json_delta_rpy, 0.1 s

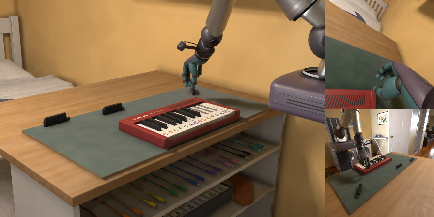R 582 -41 92, 0 0 -100, 91 -41 0, 22, tips 15 28 124, 24 65 125, 6 66 125, -10 40 66, -21 39 59. Base. Camera -355 1107 496, 65 -69 -32, -72 -69 3

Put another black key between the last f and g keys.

{"arm": {"position": {"x": 16.2, "y": -20.5, "z": 0.4}, "rotation": {"roll": 0.0, "pitch": -0.2, "yaw": 8.8}}}
